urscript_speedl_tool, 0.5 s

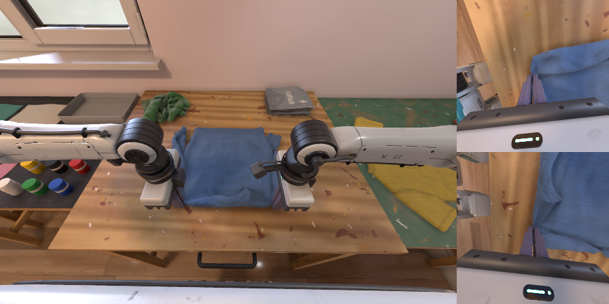R 141 462 187, 0 100 0, 1 0 100, 4. L -144 462 191, 0 100 0, 1 0 100, 4. Base. Camera 1304, 0 77 63, 100 0 0

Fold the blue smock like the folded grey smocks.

speedl(in_tool([0.001, -0.014, 0.001, 0.01, 0.01, 0.00]), a=5) # right
rq_move(210) # right
speedl(in_tool([0.001, -0.016, 0.001, 0.01, 0.01, 0.00]), a=5) # left
rq_move(202) # left
set_base([0.000, 0.000, 0.000])
